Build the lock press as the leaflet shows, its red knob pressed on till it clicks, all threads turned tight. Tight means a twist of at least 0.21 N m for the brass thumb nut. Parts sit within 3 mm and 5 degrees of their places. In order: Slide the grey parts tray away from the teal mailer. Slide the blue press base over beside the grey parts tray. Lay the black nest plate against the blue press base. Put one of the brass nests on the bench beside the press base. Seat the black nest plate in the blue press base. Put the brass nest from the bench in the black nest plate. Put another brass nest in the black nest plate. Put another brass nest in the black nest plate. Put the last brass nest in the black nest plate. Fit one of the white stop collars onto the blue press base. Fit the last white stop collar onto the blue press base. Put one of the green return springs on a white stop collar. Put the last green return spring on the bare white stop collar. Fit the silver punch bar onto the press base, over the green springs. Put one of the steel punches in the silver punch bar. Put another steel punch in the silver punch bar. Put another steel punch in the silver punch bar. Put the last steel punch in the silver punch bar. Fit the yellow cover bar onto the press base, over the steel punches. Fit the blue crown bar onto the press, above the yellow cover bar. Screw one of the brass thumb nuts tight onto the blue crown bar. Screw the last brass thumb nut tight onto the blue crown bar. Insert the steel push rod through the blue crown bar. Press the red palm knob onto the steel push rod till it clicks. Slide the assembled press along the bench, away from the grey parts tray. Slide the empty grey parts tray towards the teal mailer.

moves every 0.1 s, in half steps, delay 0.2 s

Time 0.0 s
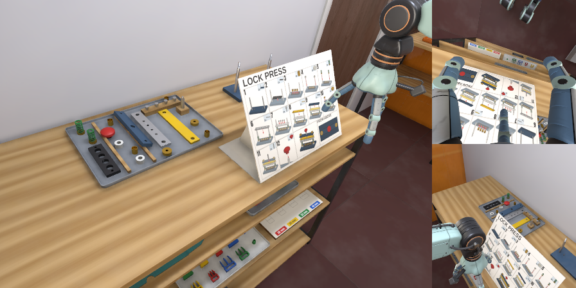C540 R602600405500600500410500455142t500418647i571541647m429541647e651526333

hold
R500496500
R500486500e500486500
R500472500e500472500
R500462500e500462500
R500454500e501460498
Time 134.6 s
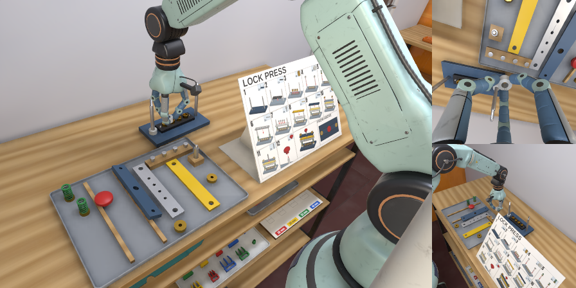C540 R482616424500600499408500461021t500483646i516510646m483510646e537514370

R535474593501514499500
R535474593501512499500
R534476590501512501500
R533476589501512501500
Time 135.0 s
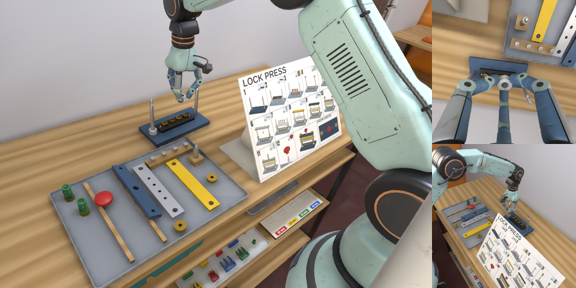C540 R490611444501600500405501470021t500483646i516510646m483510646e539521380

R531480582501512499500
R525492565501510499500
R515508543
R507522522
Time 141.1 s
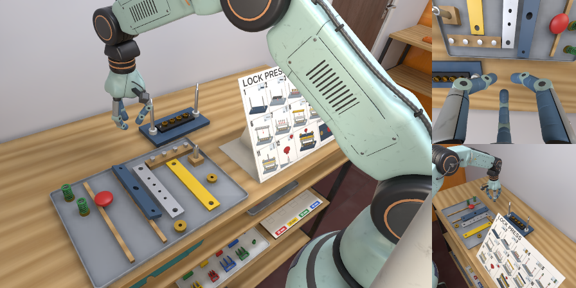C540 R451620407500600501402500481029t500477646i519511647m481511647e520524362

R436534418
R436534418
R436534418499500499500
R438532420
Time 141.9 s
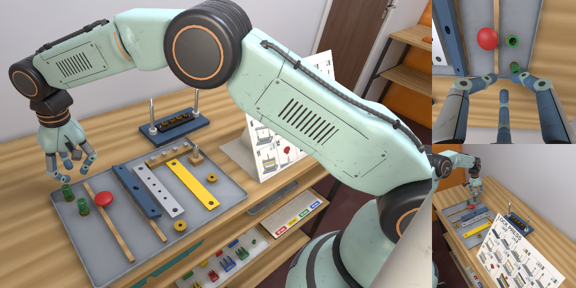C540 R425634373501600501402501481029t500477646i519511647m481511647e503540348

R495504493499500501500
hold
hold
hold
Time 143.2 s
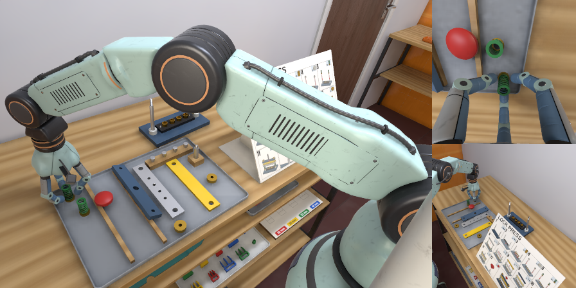C540 R423646370500600500402500480029t500477646i519511647m481511647e500547348

Rt500505500i495497500m504497500
hold
Rt500505500i495497500m505497500
Rt500505500i495497500m505497500
Rt500505500i495497500m505497500
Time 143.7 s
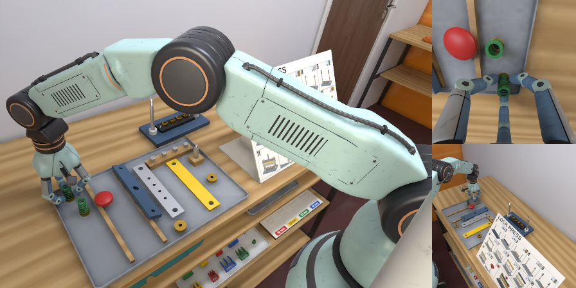C540 R423646370500600500402499480021t500482647i516509647m484509647e500547348

Rt500501499i498499499m502499499
Rt500504497i494496496m506497496
Ri493496496
hold
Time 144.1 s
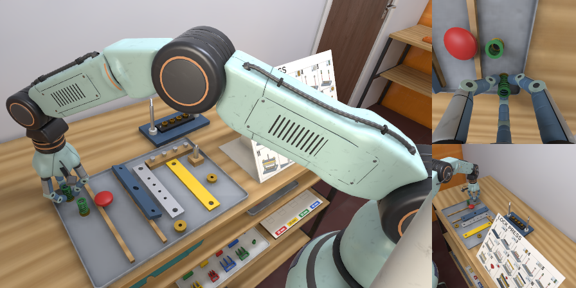C540 R423646370500600500402499480017t500483647i514508648m486508647e500547348

Ri494497497
Rm505497498
hold
hold
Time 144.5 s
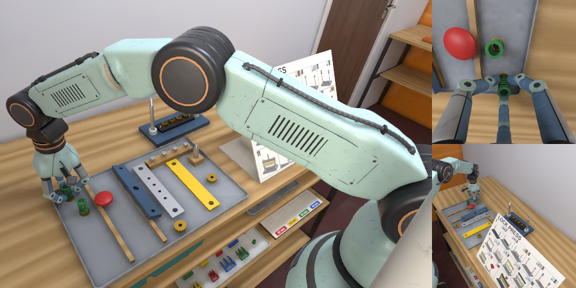C540 R423646370500600500402500480016t500483646i514508647m486508646e500547348

R500482500
R503462503
R511442515
R520432532
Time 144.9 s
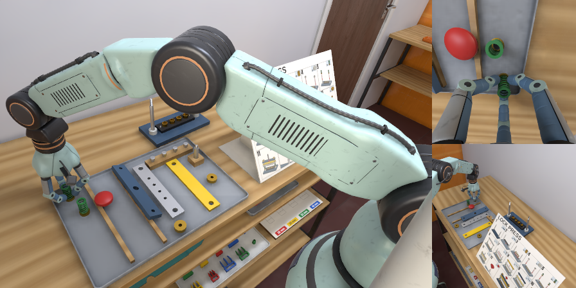C540 R423644370500600500402500480016t500484646i513508647m486508647e501545348

R531434552
R540444569
R548454578
R549460580499500499500
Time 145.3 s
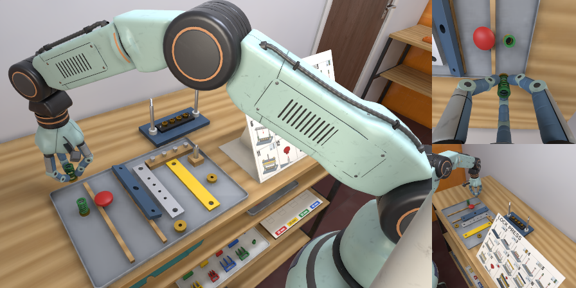C540 R428630379499600500402499480016t500484646i513508647m486508647e507535352

R549462580
R548464581
R549464580500500500500
R550464582
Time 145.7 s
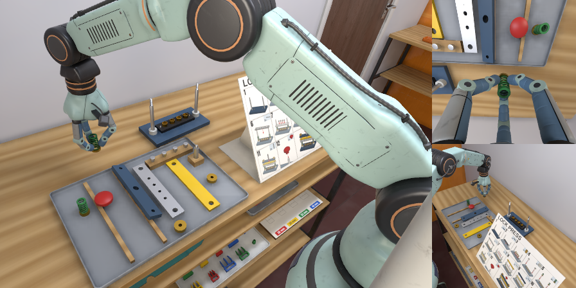C540 R439621396499600499402499480016t500484646i513508647m486508647e514530360

R549464580
R550462582499500499500
R550462582
R551466581
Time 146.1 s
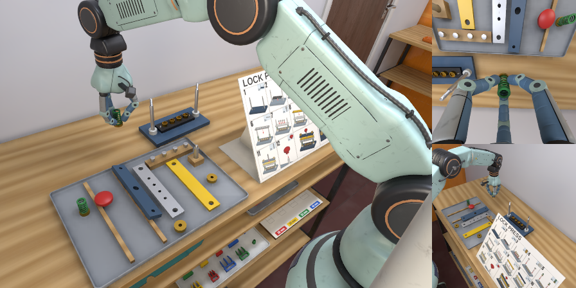C540 R450613414499600498402499480016t500484646i513508647m486508647e520528368

R549466577500502500500
R542470570
R533486554500500500500
R522504536
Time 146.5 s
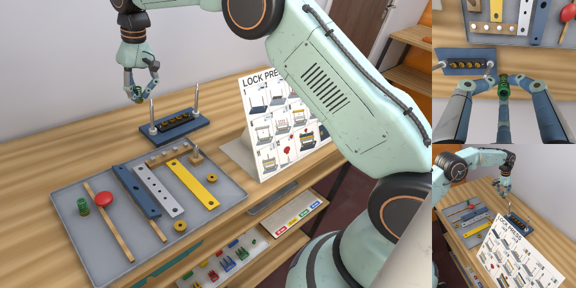C540 R461605431499600497402499481016t500484646i513508647m486508647e525530375

R512520519
R505528507
R500522500
hold
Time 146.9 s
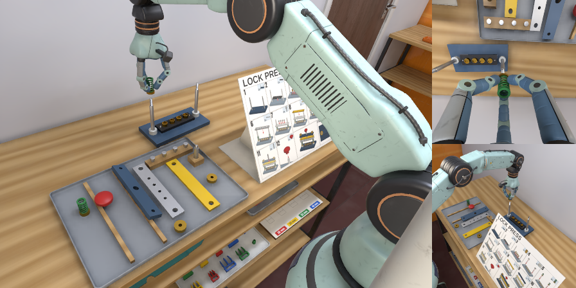C540 R465607438499600497402499480016t500484646i513508647m486508647e526532378

hold
R500500500
hold
Rt500504499i495496497
hold
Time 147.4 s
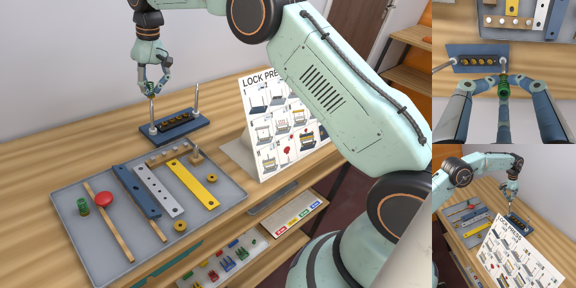C540 R465609438499600497402499480016t500484646i513508647m486508647e526533378

hold
R500504500501500501500
R500510500
R500514500501500501500
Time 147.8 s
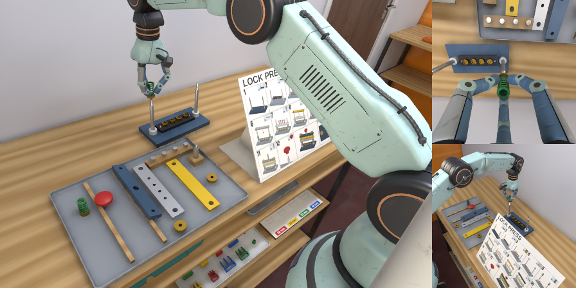C540 R465609438499600498402498480016t500483647i514507647m486508646e526532378

R500520500
R500528500
R500530500
R500526500
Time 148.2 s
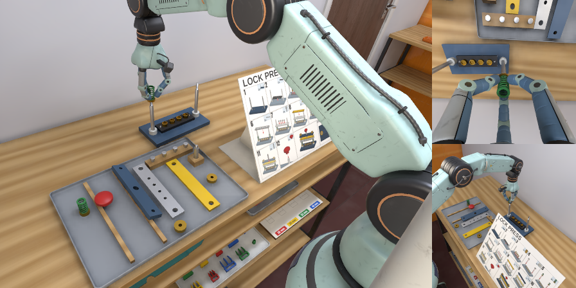C540 R465614438498600498402498480016t500483647i514507647m486508646e526533378

R500522500
R500526500
R500536500
R500556500
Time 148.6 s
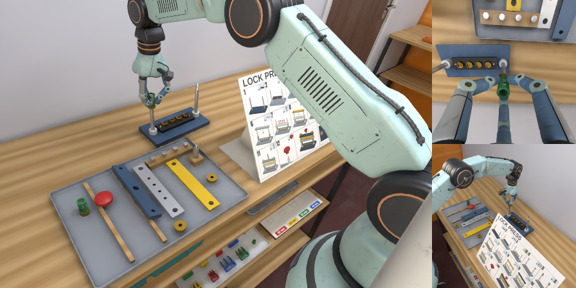C540 R465620438498600498402498480016t500483647i514507647m486508646e525535379

R500570500
R500570500
R500560500
R500540500
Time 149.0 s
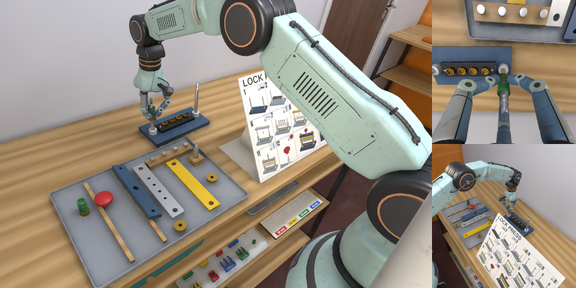C540 R465633438498600498402498480016t500483647i514507647m486508647e524540381

R500524500
R500510500m505496497
hold
hold
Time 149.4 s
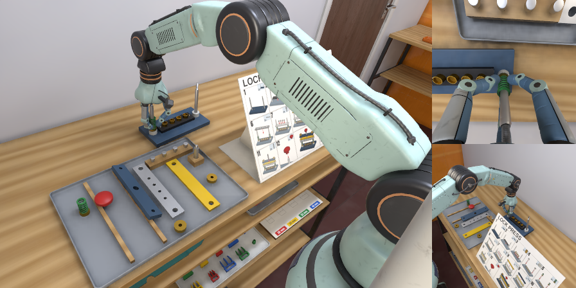C540 R465639438498600499402498480016t500483647i514507647m486508646e523543382

Rt500503498i496498498m504497498
Rt500501499i499499499m501499499
Rt500499500i501500500m499501500
Rt500497500i503501500m497502500
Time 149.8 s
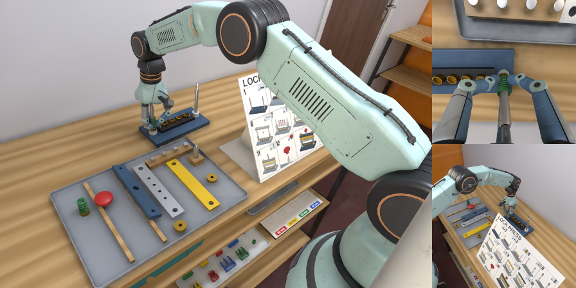C540 R465639438498600499402498480017t500483646i514508647m486507646e523543382

Rt500496500i504502500m496502500
hold
Ri502502500
Rm499501500
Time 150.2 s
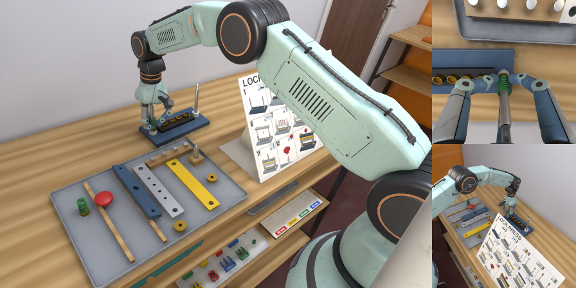C540 R465639438498600499402498480025t500479646i518509647m482510646e523543382

R500500500
R500482500
R500460500
R500430500
R500408497t500498500i502501500m499501500
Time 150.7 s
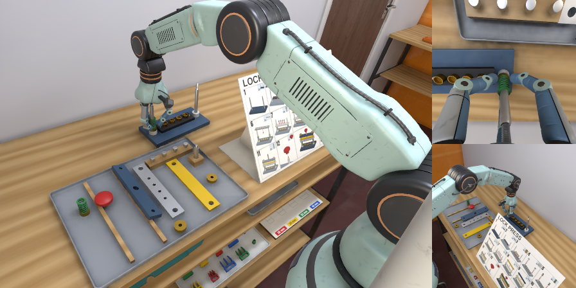C540 R465637438498600498402498480027t500479646i518510647m481510646e523541381

R495402485
R490410472500502500500m499501500
R482432451
R475462435499504499500
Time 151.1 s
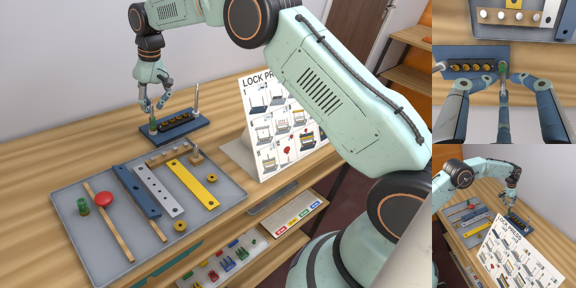C540 R464617436498600499402498481030t500477646i520511647m481511646e526531377

R467494417500506497500
R465518407501506499500
R465530404500506500500
R465534404499506499500
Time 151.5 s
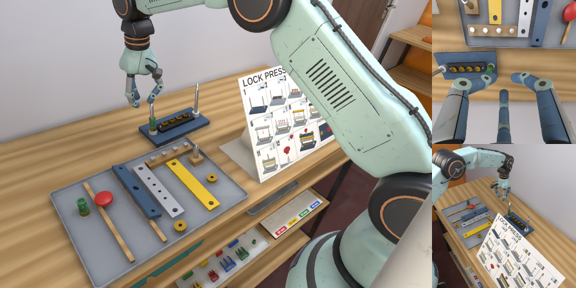C540 R458611421499600499401499484030t500477646i520511647m480511647e524523367

R464538406499506499500
R464538406500506500500
R464538403500506500500
R465536407500506500500
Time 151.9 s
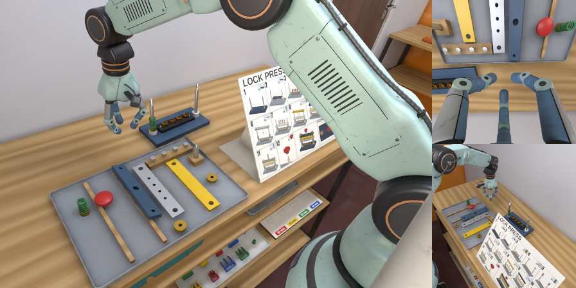C540 R450619400499600500401499489030t500477646i520511647m480511647e519521358

R465538407500506500500
R465538407500506500500
R465538407499506499500
R467534414497506500500
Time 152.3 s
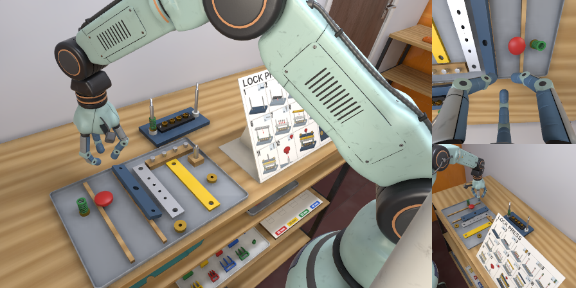C540 R442627379500600501400500493030t500477646i520511647m480511647e513523349

R475528432499504501500
R483518453500504500500
R492508476500502500500
hold
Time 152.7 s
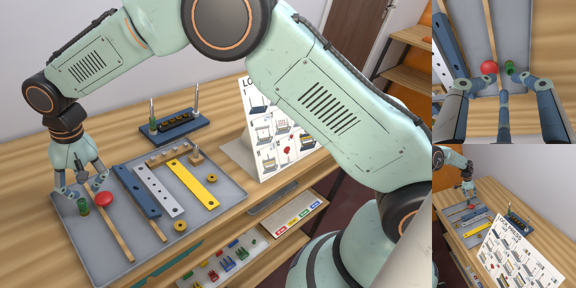C540 R436634362500600500400500497030t500477646i520511647m480511647e509526343

hold
hold
hold
R500514500
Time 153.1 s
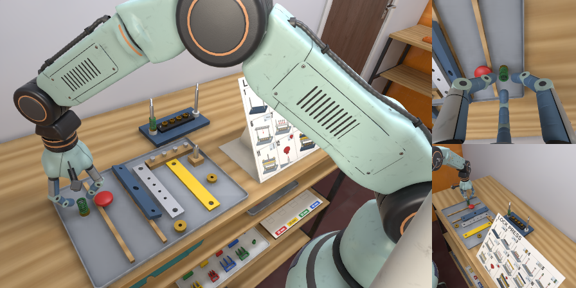C540 R436635360500600500400500498030t500477646i520511647m480511647e508526343

R499530501
R499542501
R499544501
R500536500
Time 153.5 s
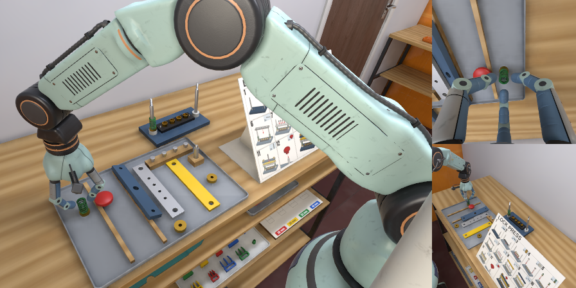C540 R435639360500600500400500498030t500477646i520511647m480511647e507530343

R500524500
R500512500
hold
hold
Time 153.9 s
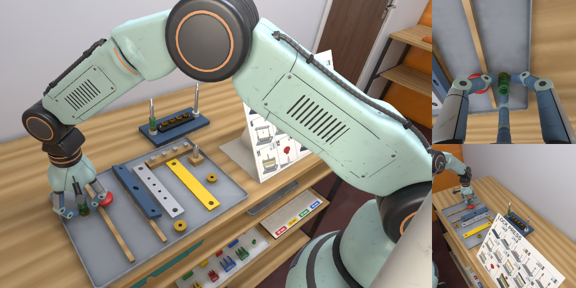C540 R435646360500600500400500498030t500477646i520511647m480511647e505533344

Rt500505500i495498500m504498500
hold
Rt500505500i495497500m504498500
Rt500505500i495497500m504497500
Rt500505500i495497500m504497500
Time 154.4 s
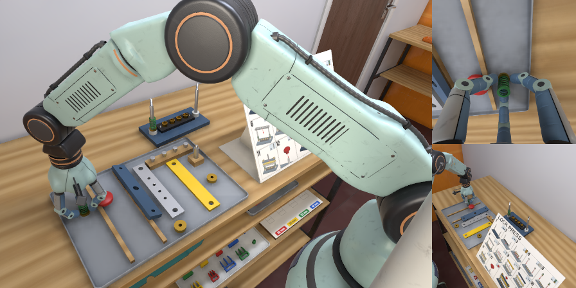C540 R435646360500600500400500498023t500481646i516510647m483510647e505533344

Rt500501500i499499500m504497500
Rt500503498i496497497m504498498
R500502500t500505497i493496496m506497496
Rt500504498i494497497m504498497
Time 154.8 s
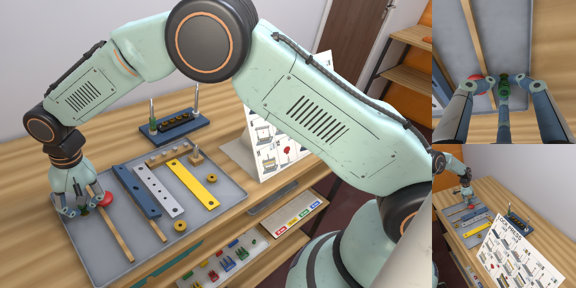C540 R435646360500600500400500498018t500483647i515509648m486508648e505533344

Ri495497498
hold
Ri496497498
hold
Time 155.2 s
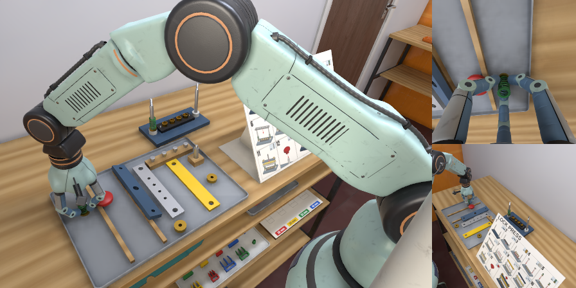C540 R435646360500600500400500498017t500484646i514508647m486508646e505533344

R500490500
R501470501
R506446508
R512428519
R523424540500498500500i495496497
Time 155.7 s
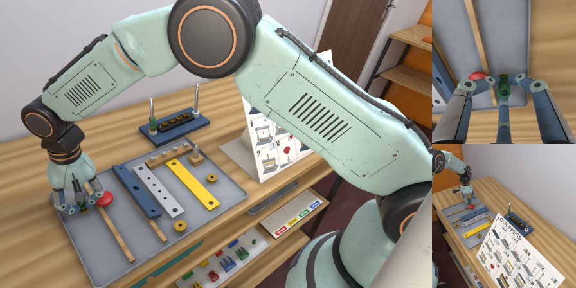C540 R436640361500600500400500498017t500484646i514508647m486508646e507529343

R534434561500496500500
R545448578499496499500
R550464585499496499500m505497498
R553474591500496500500
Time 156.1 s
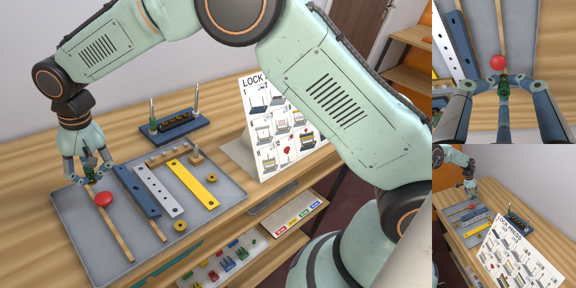C540 R443626373499600500400499496017t500484646i514508646m486508646e515520348

R553480591501496499500
R553482591501496499500
R552482592500496500500
R553482591500496500500
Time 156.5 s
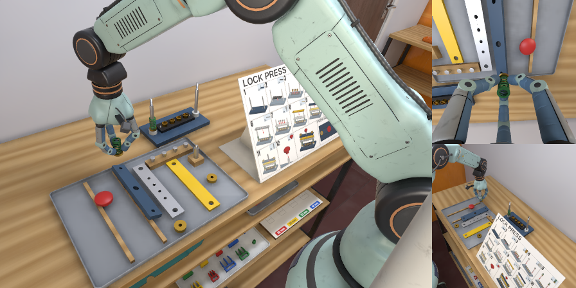C540 R455621393500600500400500492017t500483646i514508646m486508646e523516356

R553482591501496499500
R554482592501496499500
R551484589501496499500
R553482591501496499500
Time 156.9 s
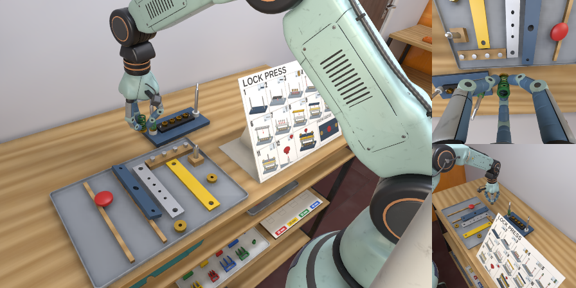C540 R466617413500600499401500489017t500483646i514508646m486508646e529516365

R553482591500496500500
R551482589500494500500
R552484592
R553482594501496499500
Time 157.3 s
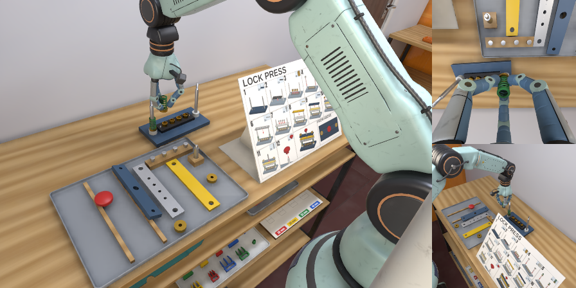C540 R478613433500600499401500486017t500483646i514508646m486508646e534519374

R554482592503496500500
R553482591501496501500
R551484587500496500500
R544488574501496499500
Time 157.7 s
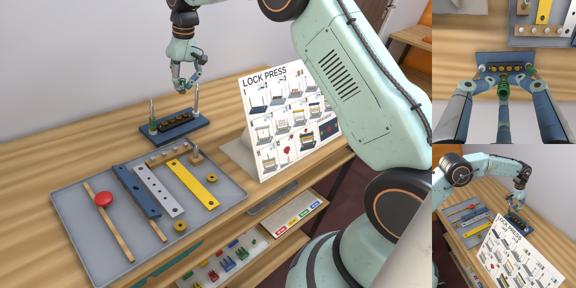C540 R489609451500600500401500483017t500483646i514508646m486508646e538524381

R534490561
R522498539
R511514518
R502518504500498500500
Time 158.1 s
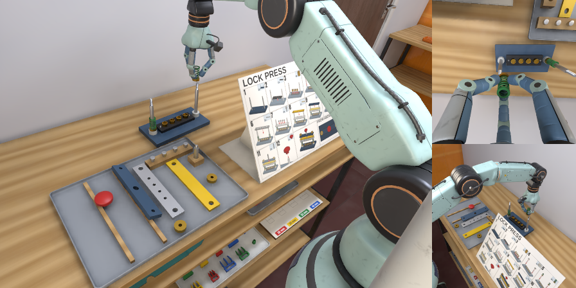C540 R498607467500600500402500481017t500483646i514508646m486508646e541535392

hold
Rt500505498i496496498m506498497
hold
hold
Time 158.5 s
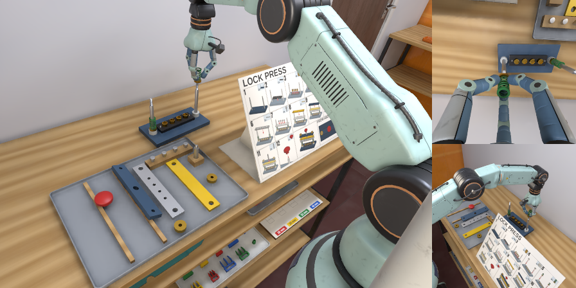C540 R498609467500600499402500480017t500483646i514508646m486508646e541536392

hold
R499502499501502499500
R499506499504502498500
R499512499i494497497m504497498
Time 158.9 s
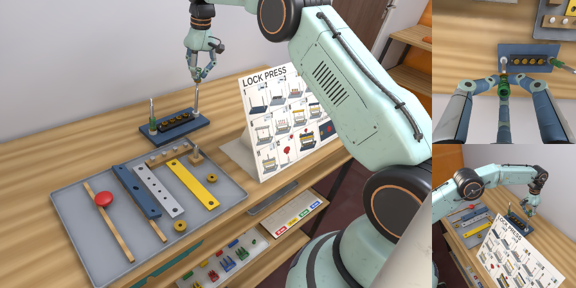C540 R498609467500600500402500480017t500484646i514507647m486508646e541536392

R500518500501500499500
R500528500
R499532501
R499528501
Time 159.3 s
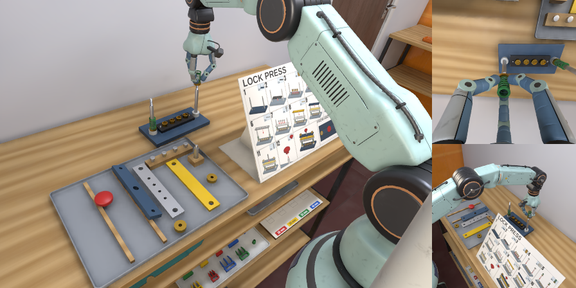C540 R498612467501600501402502481017t500484646i514508647m486508646e541536392

R500522500
R501526499
R500536500
R500554500i496496498
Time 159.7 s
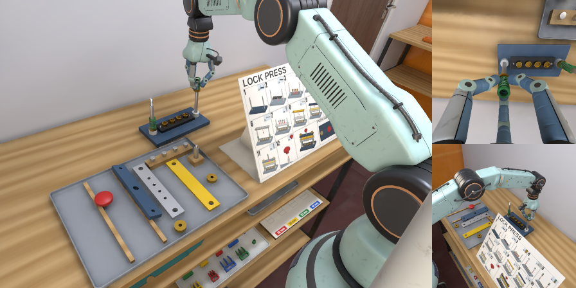C540 R498619467501600501402502481017t500484646i514508646m486508646e540538392

R500570500
R500570500
R500562500
R500542500
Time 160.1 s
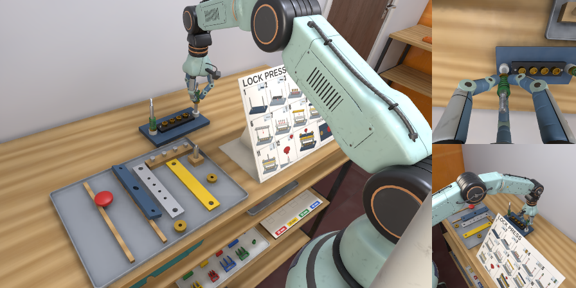C540 R498633467502600501402502481017t500484646i514508647m486508646e539544394

R500524500
R500512500t500504498m504498498
hold
hold
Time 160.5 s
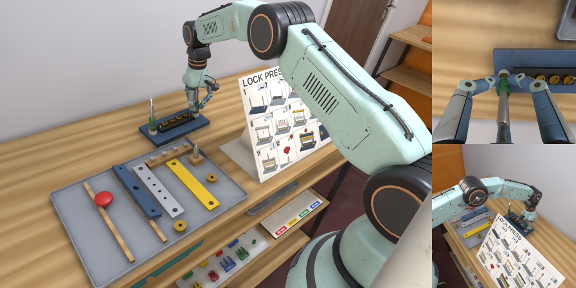C540 R498639467502600501402502481017t500484646i514508647m486508646e539547395

Rt500503499i497497499m503499499
Rt500501500i499499500m501500500
Rt500499500i501501500m499500500
Rt500497500i503502500m497501500
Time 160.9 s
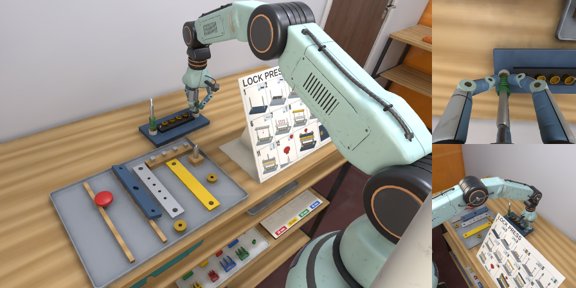C540 R498639467501600502402502481018t500483647i514508647m485508646e539547395

Rt500496500m497502500
hold
Ri502501500
hold
